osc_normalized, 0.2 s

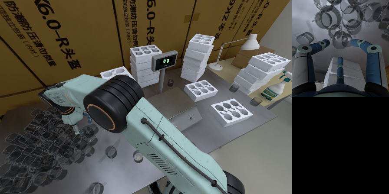R 458 400 946, -1 -1 -100, 100 -6 0, 63, tips 0 -39 146, 34 20 147, -34 20 147. Base. Head -22 47. Camera 48 180 1505, 63 -26 -73, -38 -93 0

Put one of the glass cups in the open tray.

[0.007, 0.000, -0.145, 0.000, 0.000, 0.000, 0.12, 0.000, 0.000, 0.000, 0.000, 0.000, 0.000, 0.000, 0.000, 0.000, 0.000, 0.000, 0.000, 0.000, 0.000]
